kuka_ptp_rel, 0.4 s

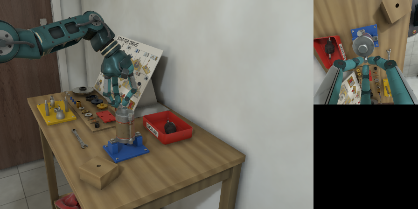R joints -15 25 74 -35 -76 -119, 568 66 159, 4 1 -100, -72 70 -2, 14, tips 0 -15 152, 13 7 152, -13 8 152. Torso joints 839. Base. Camera 187 -659 494, 54 75 -39, 81 -58 2

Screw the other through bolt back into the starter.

PTP_REL {A1 4.81, A2 -4.26, A3 5.73, A4 23.33, A5 13.87, A6 -42.09}
GRIP(6.2)
SET_thumb({thumb_x 0.0, thumb_y 4.1, thumb_z -0.1})
SET_index({index_x -4.0, index_y -1.9, index_z -0.1})
SET_middle({middle_x 3.9, middle_y -2.2, middle_z 0.2})
